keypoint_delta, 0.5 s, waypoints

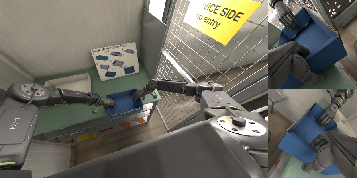R 45 660 361, -3 100 -1, -99 -3 -17, 53, tips 13 7 104, 17 72 105, 4 73 106, -11 72 102, -23 73 92. L -191 685 303, -3 100 -1, -95 -3 -32, 36, tips 13 -7 105, 18 -54 106, 3 -57 105, -11 -60 102, -24 -52 92. Base. Camera 701, 0 81 58, 100 0 0

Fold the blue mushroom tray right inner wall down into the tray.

R485514496496498501516502500t500510500i500497500m500499499r500499500l500493500 L500507499500499500491500498t500498500i500505499m500500500r500500500l500501499 B500500500
